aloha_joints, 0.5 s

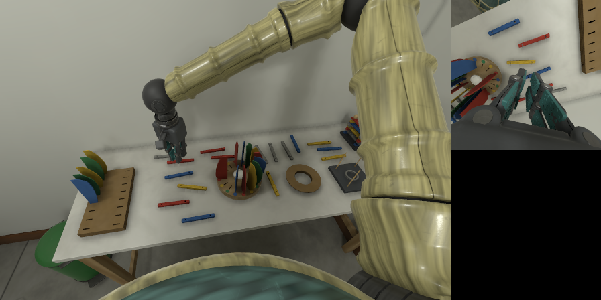R joints 119 24 59 116 -75 -65 123, 622 12 212, 5 -3 -100, 66 75 1, 12. Torso joints 660. Base. Camera 127 -21 729, 66 -18 -73, -26 -97 0
[2.080, 0.415, 1.026, 2.025, -1.313, -1.128, 2.151, 0.11, 0.660, 0.000, 0.000, 0.000]

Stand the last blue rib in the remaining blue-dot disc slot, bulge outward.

[1.981, 0.259, 1.155, 1.894, -1.330, -1.151, 1.482, 0.11, 0.660, 0.000, 0.000, 0.000]
